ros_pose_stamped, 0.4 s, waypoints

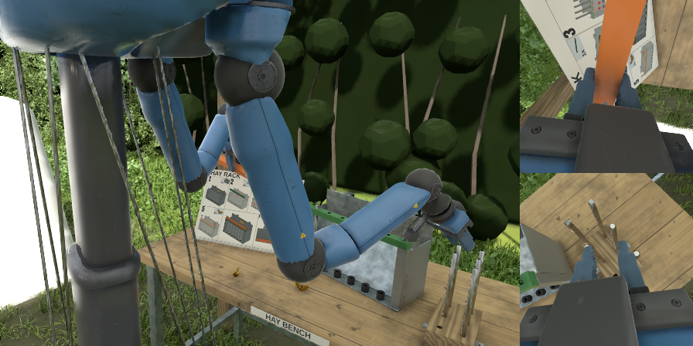R 639 -334 291, 68 -14 -72, -21 -98 0, 30. L 503 493 317, 24 15 -96, -96 -8 -25, 30. Base. Camera -283 -752 687, 57 78 -26, 81 -58 3
right_pose: {position: {x: 0.6386, y: -0.3344, z: 0.2912}, orientation: {x: 0.921, y: -0.096, z: 0.375, w: 0.039}}
right_gripper: {position: 0.0298}
left_pose: {position: {x: 0.5028, y: 0.4928, z: 0.3174}, orientation: {x: -0.733, y: 0.665, z: -0.038, w: 0.140}}
left_gripper: {position: 0.0298}
base: {forward: 0.0000, left: 0.0000, turn_left: 0.000}

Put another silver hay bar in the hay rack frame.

right_pose: {position: {x: 0.6382, y: -0.3787, z: 0.2542}, orientation: {x: 0.917, y: -0.128, z: 0.373, w: 0.054}}
left_pose: {position: {x: 0.5026, y: 0.4925, z: 0.3185}, orientation: {x: -0.733, y: 0.665, z: -0.037, w: 0.140}}
left_gripper: {position: 0.0000}
base: {forward: -0.0001, left: 0.0001, turn_left: 0.000}
